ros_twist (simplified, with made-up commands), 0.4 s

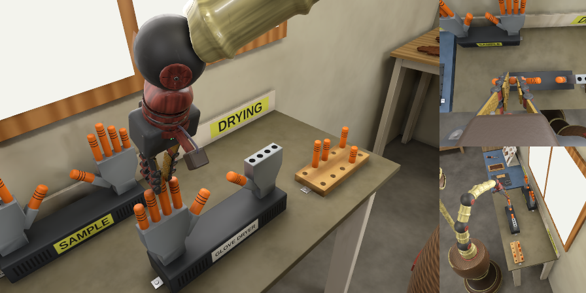R 573 437 284, 41 -3 -91, -7 -100 0, 17. Base. Camera 162 642 651, 62 -53 -57, -69 -72 -8

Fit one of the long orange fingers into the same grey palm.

twist: {linear: {x: 0.001, y: 0.000, z: 0.000}, angular: {x: 0.00, y: -0.01, z: -0.02}}
gripper: {position: 0.032}
cmd_vel: {linear: {x: 0.000, y: 0.000}, angular: {z: 0.000}}
